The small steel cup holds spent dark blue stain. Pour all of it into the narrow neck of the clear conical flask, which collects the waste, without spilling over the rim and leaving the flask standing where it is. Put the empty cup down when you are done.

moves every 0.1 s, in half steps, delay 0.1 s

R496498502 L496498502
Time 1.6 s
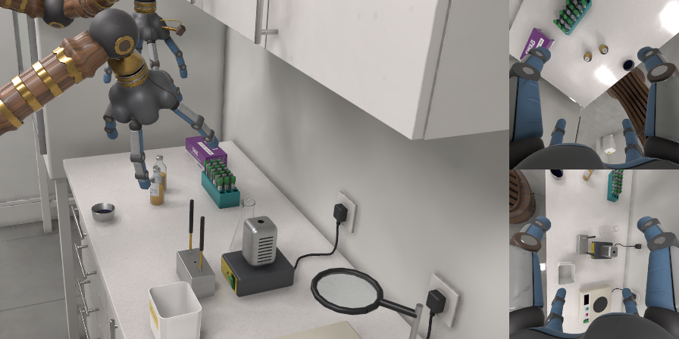C526 R461625534521585549596492473195t500390679i609500679m500609679r391500679e360615470 L433634668500600500539500408195t500610679i610500679m500390679r390500679e355604726

R491502509498494496500t500506500i494500500m500494500r506500500
R483510521493486490500t500512500i489500500m500489500r511500500
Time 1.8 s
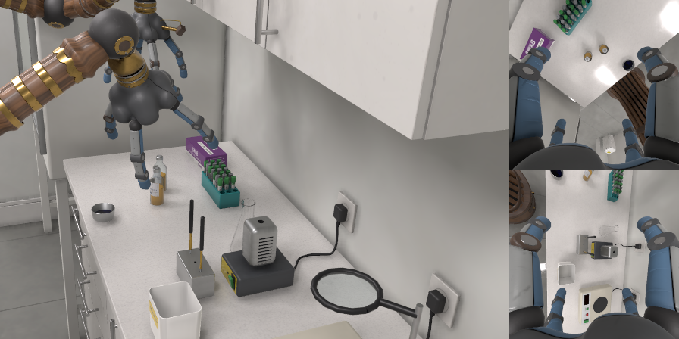C526 R460625535521585549596491475195t500392679i608500679m500608679r392500679e359616470 L433634668500600500539500408195t500610679i610500679m500390679r390500679e355604726

R474522536488474483500t500511500i489500500m500489500r511500500
R464532547484464479500t500509500i489500500m500489500r511500500
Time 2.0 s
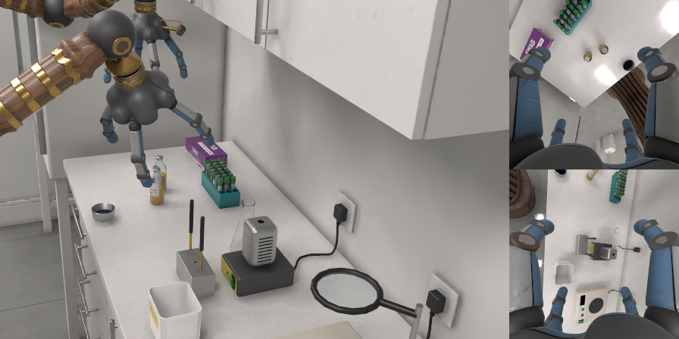C526 R458628539521586547598484484179t500401679i599500679m500599679r401500679e358618470 L433634668500600500539500408195t500610679i610500679m500390679r390500679e355604726

R458538558482456475500t500506500i489500500m500489500r511500500e491522509
R454542564479448472500t500505500i489500500m500489500r511500500e491520509
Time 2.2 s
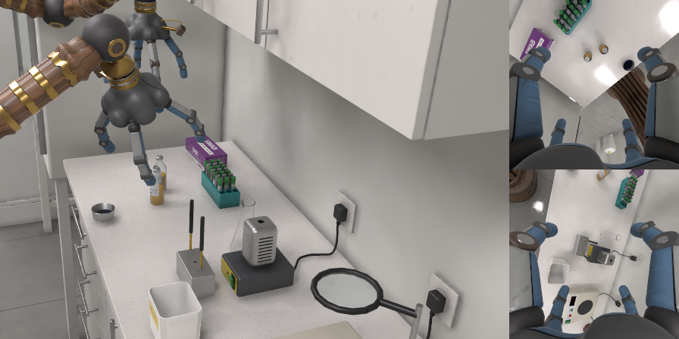C526 R455631543522587545597477497171t500404679i595500679m500595679r405500679e357620471 L433634668500600500539500408195t500610679i610500679m500390679r390500679e355604726

R451546566477446473500t500505500i489500500m500489500r511500500e494520511
R452548568477446473500t500507500i489500500m500489500r511500500e496518511
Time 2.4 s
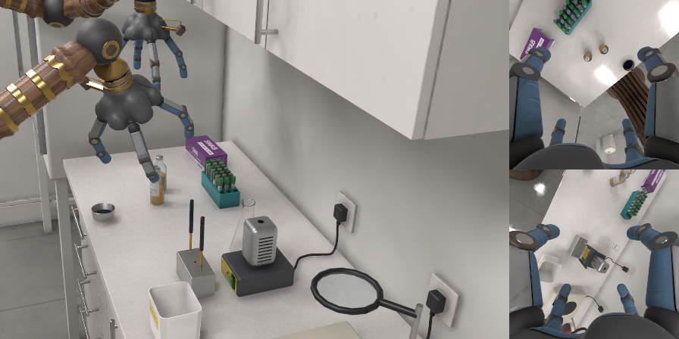C526 R449638552523588541590465525159t500408679i587500679m500587679r413500679e355623472 L433634669500600500539500408195t500610679i610500679m500390679r390500679e355604726

R453546567477444473500t500508500i489500500m500489500r511500500e500514509
R453546565478444475500t500508500i489500500m500489500r511500500e504508509
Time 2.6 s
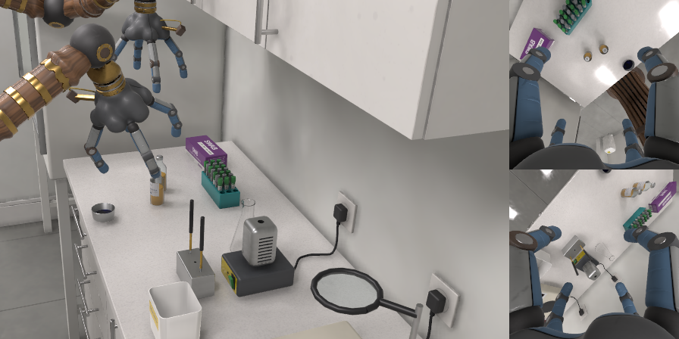C526 R444643559524590538578459547147t500413679i580500679m500580679r420500679e354625473 L433634668500600500539500408195t500610679i610500679m500390679r390500679e355604726

R453546565477444478500t500508500i489500500m500489500r511500500
R453546565477444478500t500509500i489500500m500489500r511500500
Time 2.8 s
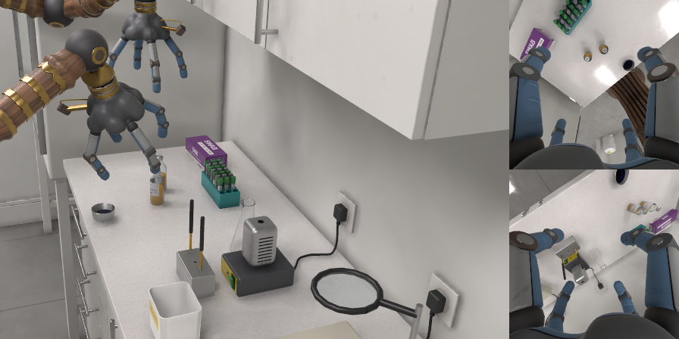C526 R439649566524591535562458566136t500418679i574500679m500574679r426500679e355626474 L433634668500600500539500408195t500610679i610500679m500390679r390500679e355604726

R454546564477442478500t500509500i488500500m500488500r512500500
R454546563477442478500t500509500i488500500m500488500r512500500
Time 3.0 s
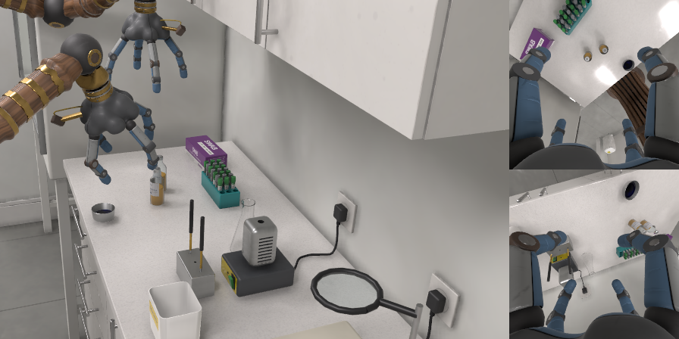C526 R436653572524591532547460578127t500422679i569500679m500569679r431500679e355626474 L433634668500600500539500408195t500610679i610500679m500390679r390500679e355604726

R454546563478442479500t500509500i490500500m500489500r511500500e534484507
R455546562476442480500t500511500i494500500m500495500r506500500e544478509
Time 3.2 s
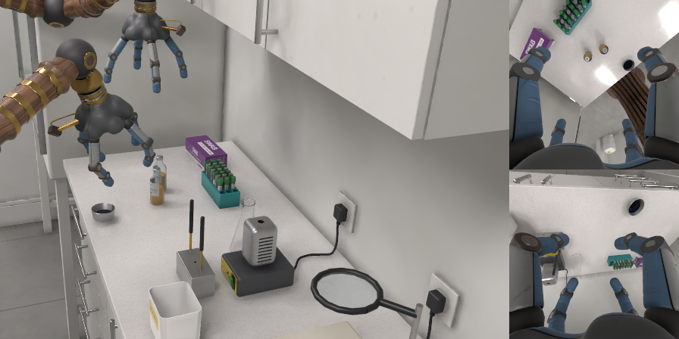C526 R430660580525592529518466592111t500429679i560500679m500560679r440500679e359624475 L433634668500600500539500408195t500610679i610500679m500390679r390500679e355604726

R457548561477442482500t500512500i496500500m500496500r504500500e551480516
R455548562477442484500t500503499i498500499m500498499r502500499e556480521
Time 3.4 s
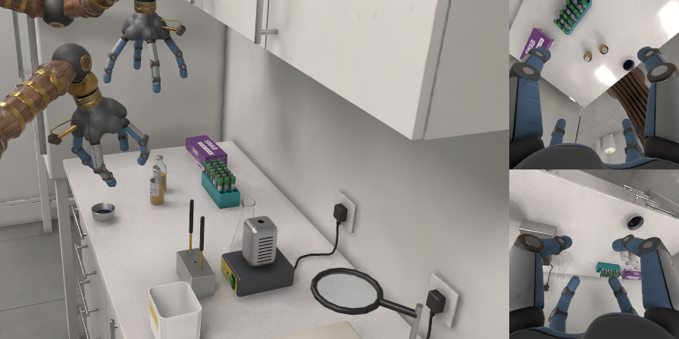C526 R426666587526593526494475597102t500437679i558500679m500558679r442500679e365622476 L433634668500600500539500408195t500610679i610500679m500390679r390500679e355604726

R456548559477442484500t500508498i486500497m500486497r514500497
R456546559477442484500t500503500i499500500m500499500r500500499
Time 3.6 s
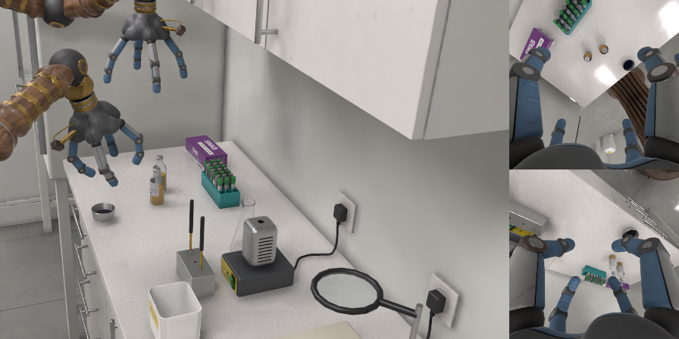C526 R422670592526594524477482596099t500438679i556500679m500556679r444500679e368621478 L433634668500600500539500408195t500610679i610500679m500390679r390500679e355604726

R456546559477440484500t500507500i493500499m500493499r507500499
R458548558478440486500t500502501i506500501m500506501r493500501
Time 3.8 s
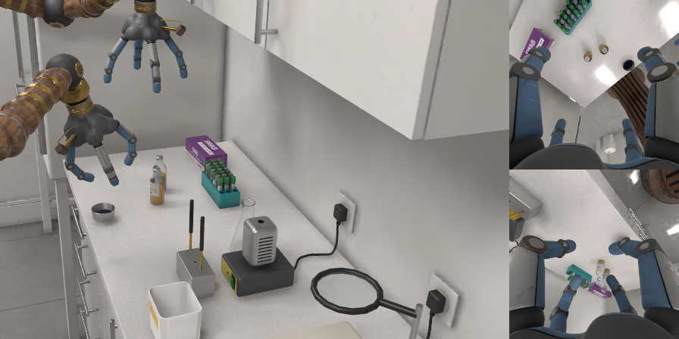C526 R418676598527594521455493589089t500442678i551500678m500551678r449500678e375618481 L433634668500600500539500408195t500610679i610500679m500390679r390500679e355604726

R459550556481440487500t500501500
R458550554481438487500
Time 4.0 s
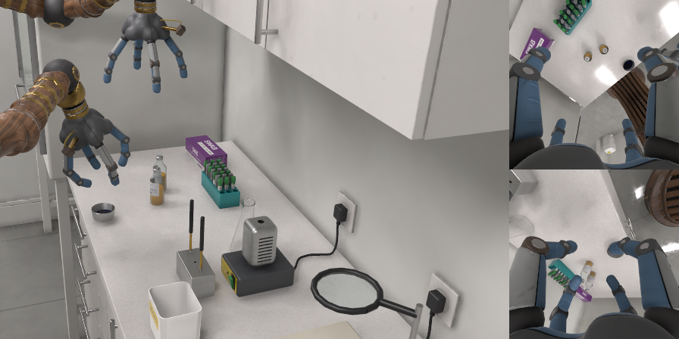C526 R413683606527594520430505572090t500444679i554500678m500554678r446500678e386614489 L433634669500600500539500408195t500610679i610500679m500390679r390500679e355604726

R460552553483438486500
R462554552483440488500
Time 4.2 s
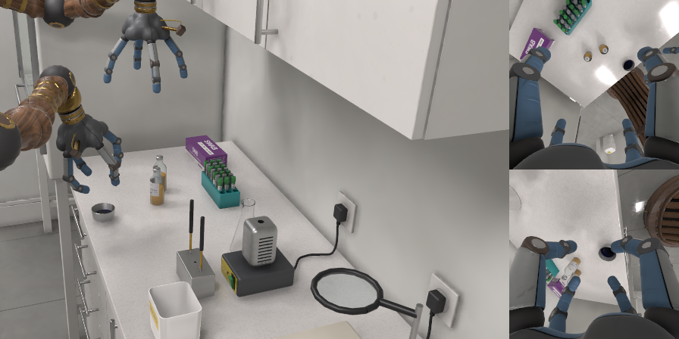C526 R410687611527594519419512557092t500444679i555500679m500555679r444500678e390613492 L433634668500600500539500408195t500610679i610500679m500390679r390500679e355604726

R464556547484446490500i501500500
R468554541487456491500
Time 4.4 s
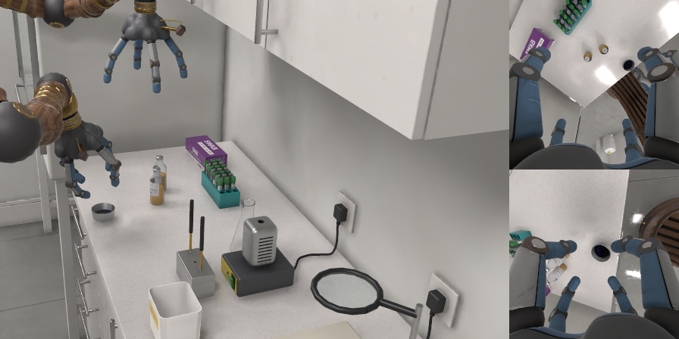C526 R405695618527594519407520532092t500444679i556500679m500556679r443500678e400611503 L433634669500600500539500408195t500610679i610500679m500390679r390500679e355604726

R476548530493472494500
R485536516497488499500
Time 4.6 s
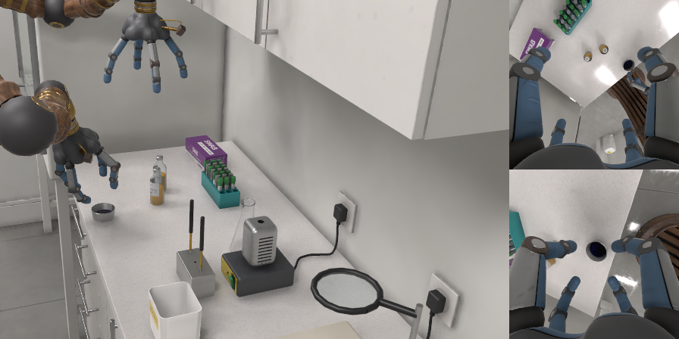C526 R403701621527594519405524520092t500444679i556500679m500556679r443500678e402611509 L433634669500600500539500408195t500610679i610500679m500390679r390500679e355604726

R492522506
hold
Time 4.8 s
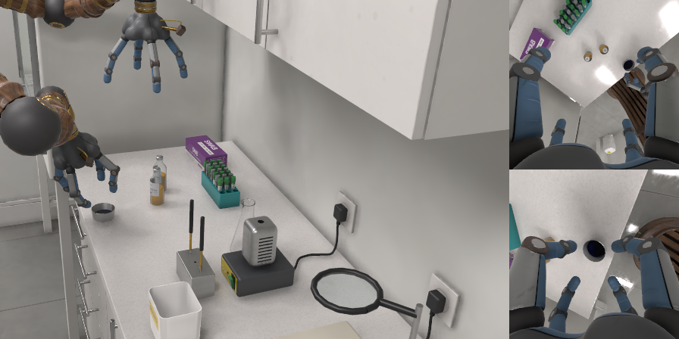C526 R402704622527594519405524518092t500444679i556500679m500556679r443500678e403612509 L433634669500600500539500408195t500610679i610500679m500390679r390500679e355604726

hold
hold
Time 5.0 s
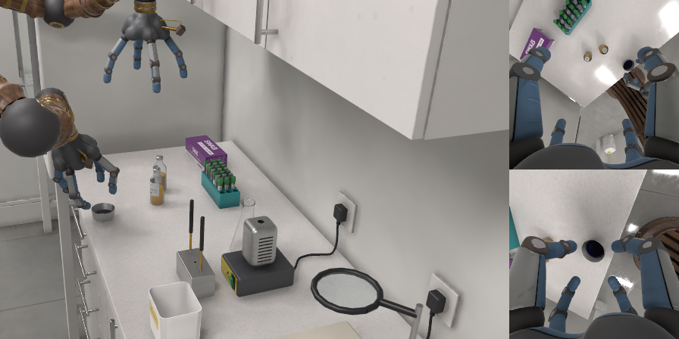C526 R402704622527594519405524518092t500444679i556500679m500556679r443500678e402613510 L433634668500600500539500408195t500610679i610500679m500390679r390500679e355604726

hold
hold
hold
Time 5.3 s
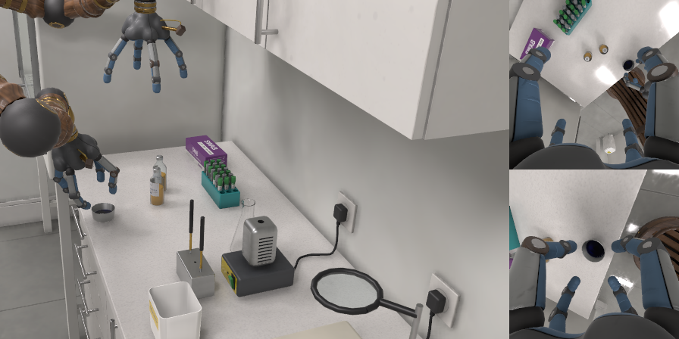C526 R402704622527594519405523518092t500444679i556500679m500556679r443500678e402613510 L433634668500600500539500408195t500610679i610500679m500390679r390500679e355604726

R496496502
hold
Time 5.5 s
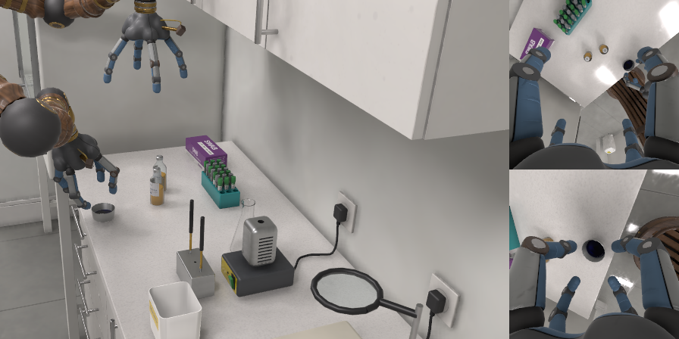C526 R402704622527594519405523519092t500444679i556500679m500556679r443500678e402613510 L433634669500600500539500408195t500610679i610500679m500390679r390500679e355604726

R496498502
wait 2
R502512504t500503500i497500500m500497500r503500500
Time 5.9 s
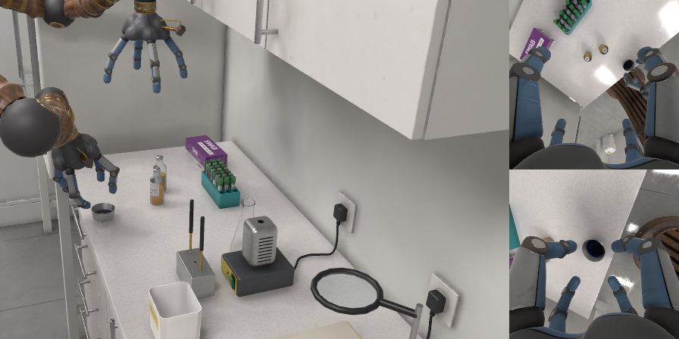C526 R402704622527594519405523519092t500444679i556500679m500556679r443500678e402613510 L433634668500600500539500408195t500610679i610500679m500390679r390500679e355604726

R507528506502500499500t500505500i496500500m500496500r504500500
R510536507i496500500m500496500
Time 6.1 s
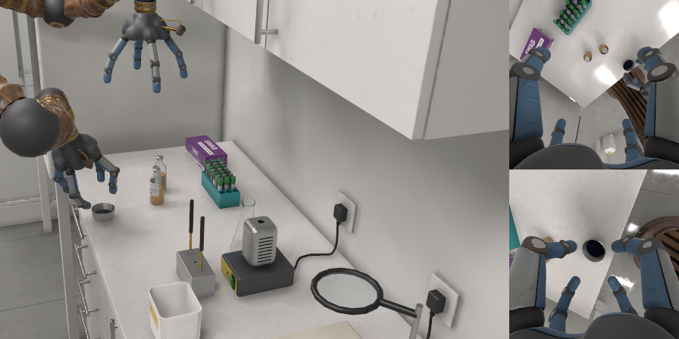C526 R403706623527594519405524519090t500445679i555500679m500555679r444500678e402614510 L433634668500600500539500408195t500610679i610500679m500390679r390500679e355604726

R510536507t500505500i496500500m500496500r504500500
R506534508i496500500m500496500r504500500
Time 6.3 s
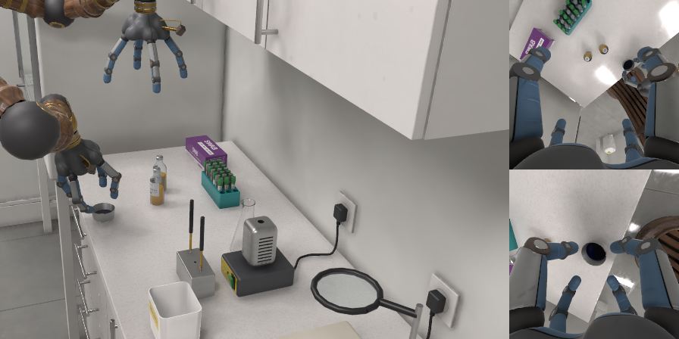C526 R404710623527594520405523519084t500448679i553500679m500552679r447500678e401616511 L433634668500600500539500408195t500610679i610500679m500390679r390500679e355604726

R506532508r504500500
R506530508t500505498i492500498m500492498r508500498
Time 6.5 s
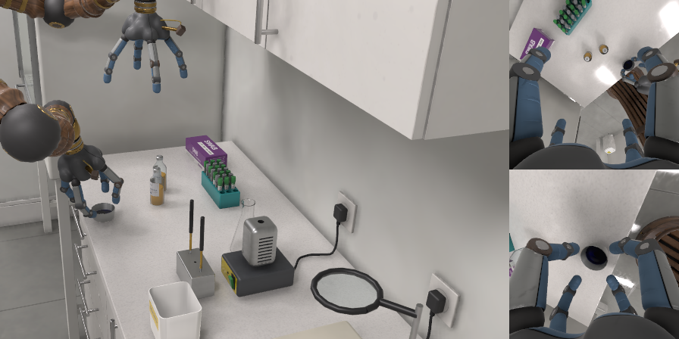C526 R405714624527594520405523519079t500451679i550500679m500550679r449500678e401617512 L433634668500600500539500408195t500610679i610500679m500390679r390500679e355604726

R505526506t500501500i499500500m500499500r501500500e493518510
R504522505t500503499i495500499m500495499r504500499
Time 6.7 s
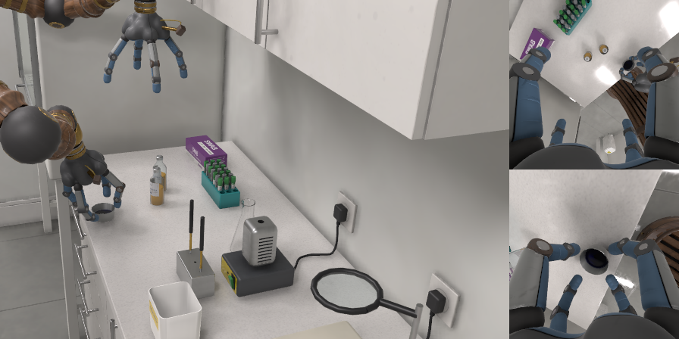C526 R406718625527594520405523519074t500453678i547500678m500546678r453500678e400619513 L433634669500600500539500408195t500610679i610500679m500390679r390500679e355604726

R502516505t500498501i502500501m500503501r498500501
R502512504i502500501
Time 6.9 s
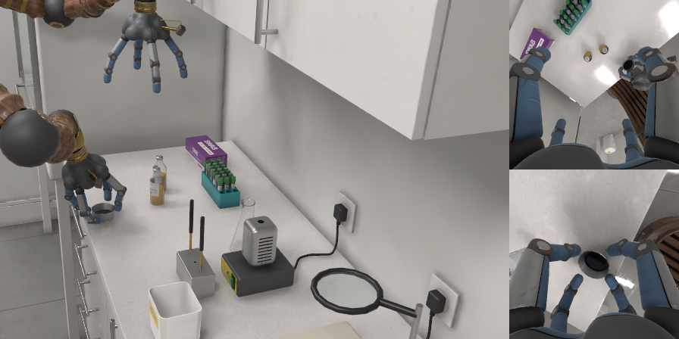C526 R407720625527594520405523519074t500453678i547500678m500546678r453500678e400620514 L433634669500600500539500408195t500610679i610500679m500390679r390500679e355604726

R499508503m500503501r498500501
hold
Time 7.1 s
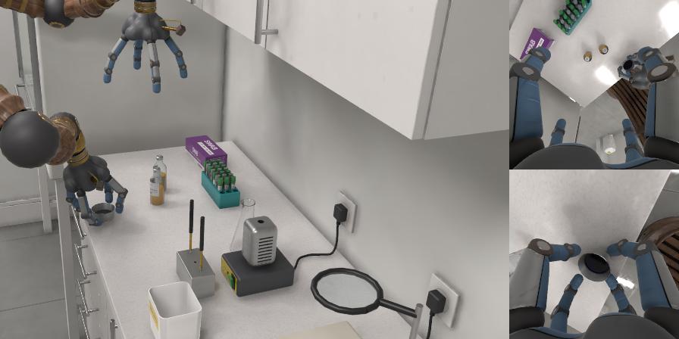C526 R407722626527594520405523519076t500452678i548500678m500548678r452500678e400621514 L433634668500600500539500408195t500610679i610500679m500390679r390500679e355604726

hold
Rt500502500i498500500m500498500r502500500
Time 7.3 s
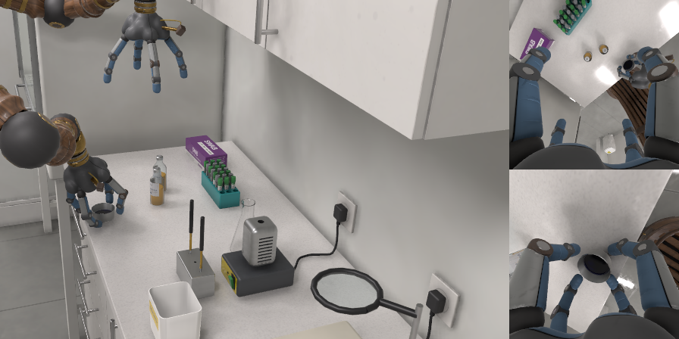C526 R407722626527594520405524519076t500452678i548500679m500548679r452500679e400621514 L433634668500600500539500408195t500610679i610500679m500390679r390500679e355604726

R498500501t500504500i496500500m500495500r504500500
hold
Rt500504500i496500500m500496500r504500500
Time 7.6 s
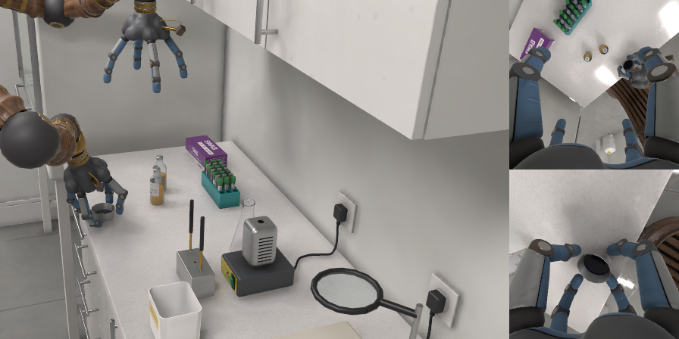C526 R408722626527594520405524519070t500455678i545500679m500545679r455500679e400621514 L433634668500600500539500408195t500610679i610500679m500390679r390500679e355604726

Rt500504500i496500500m500496500r504500500
Rt500504500i496500500m500496500r504500500
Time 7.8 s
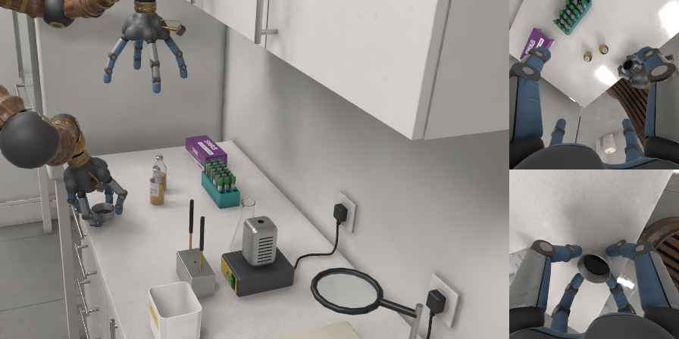C526 R408722626527594520405524519066t500457678i543500679m500543679r457500678e400621514 L433634668500600500539500408195t500610679i610500679m500390679r390500679e355604726

Rt500504500i496500500m500496500r504500500
Rt500501500i496500500m500501500r504500500
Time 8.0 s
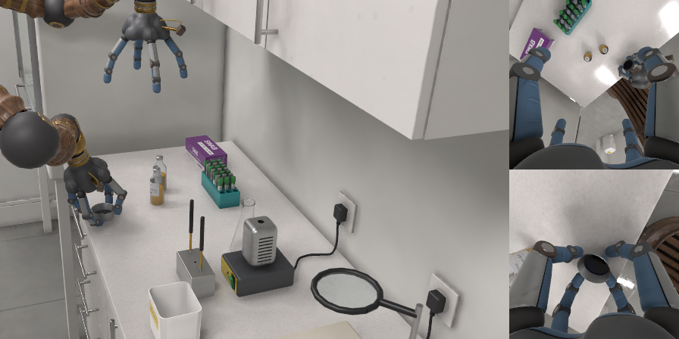C526 R408722626527594520405524519063t500459679i542500679m500542679r458500679e400621514 L433634668500600500539500408195t500610679i610500679m500390679r390500679e355604726

Ri499500500m500498500r501500500
Rt500503499i495500498m500494498r505500498
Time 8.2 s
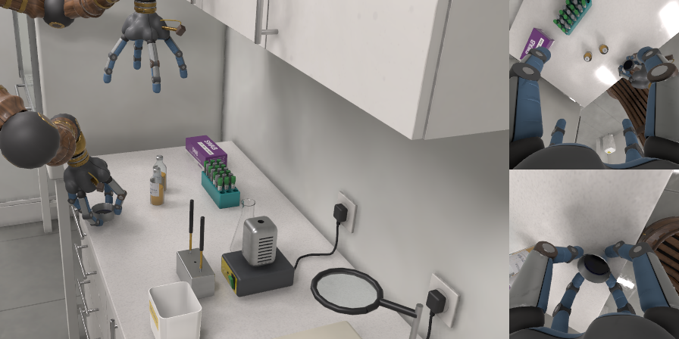C526 R408722626527594520405524519064t500459679i541500679m500542679r459500679e400621514 L433634668500600500539500408195t500610679i610500679m500390679r390500679e355604726

Rt500504499i494500498m500492498
Rm500494498
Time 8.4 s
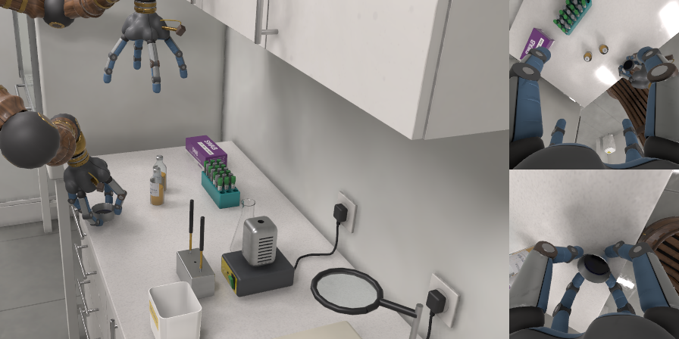C526 R408722626527594520405523519062t500460679i541500679m500541679r460500678e400621514 L433634668500600500539500408195t500610679i610500679m500390679r390500679e355604726

hold
hold
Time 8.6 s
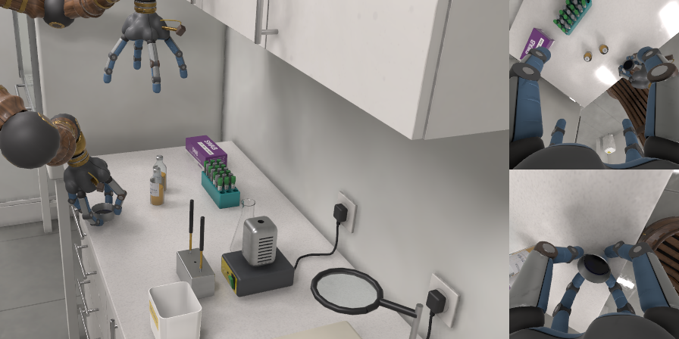C526 R408722626527594520405523519061t500460679i541500679m500541679r460500678e400621514 L433634668500600500539500408195t500610679i610500679m500390679r390500679e355604726

R498482501
R500464500
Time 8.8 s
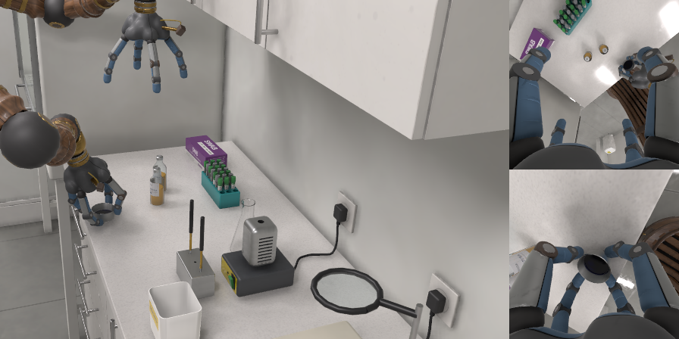C526 R408721626527594520405523519061t500460679i541500679m500541679r460500678e400620514 L433634668500600500539500408195t500610679i610500679m500390679r390500679e355604726

R505448498
R514438496499498498500
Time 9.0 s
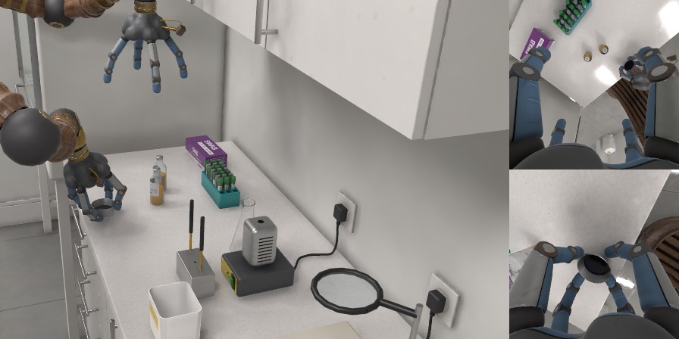C526 R408715625527594520405524519061t500460679i541500679m500541679r460500678e401617513 L433634668500600500539500408195t500610679i610500679m500390679r390500679e355604726

R525428493498494501500
R543420487496492502500
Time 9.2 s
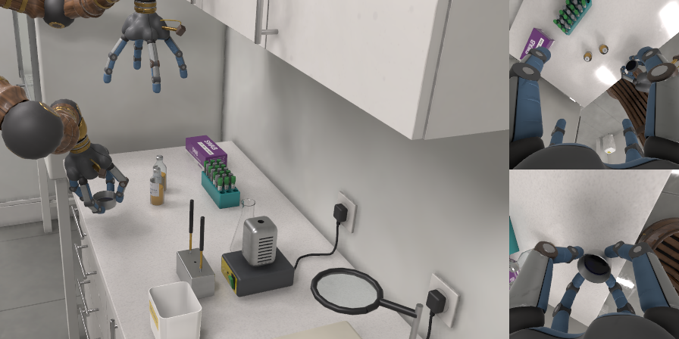C526 R410710625527594520405524518061t500460679i541500679m500541679r460500678e402615512 L433634668500600500539500408195t500610679i610500679m500390679r390500679e355604726

R558422483497492503500
R570428480495490504500
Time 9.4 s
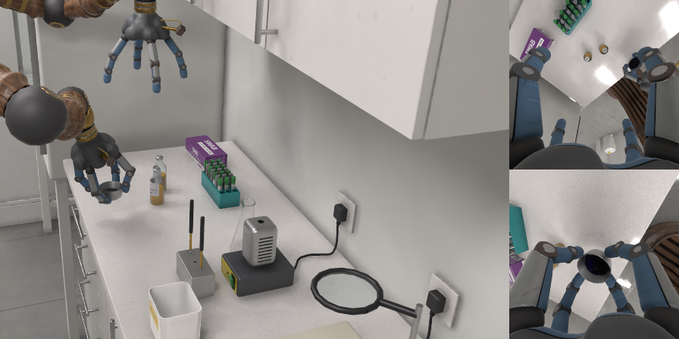C526 R416701623526595520404523514061t500460679i541500679m500541679r460500678e406607510 L433634668500600500539500408195t500610679i610500679m500390679r390500679e355604726

R579436475495488504500
R587444474497488503500
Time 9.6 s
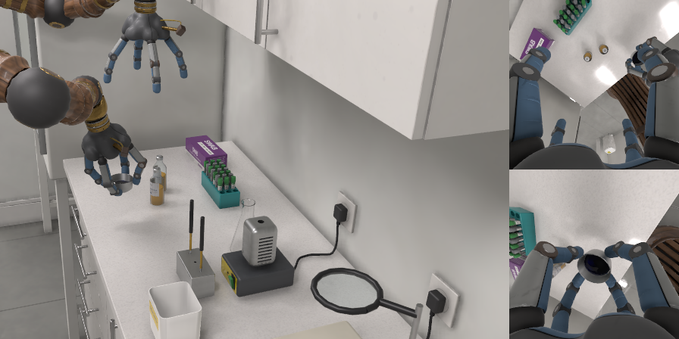C526 R427692619523595519403522509061t500460679i541500679m500541679r460500678e409593507 L433634668500600500539500408195t500610679i610500679m500390679r390500679e355604726

R591452472498488501500
R592458472500490500500
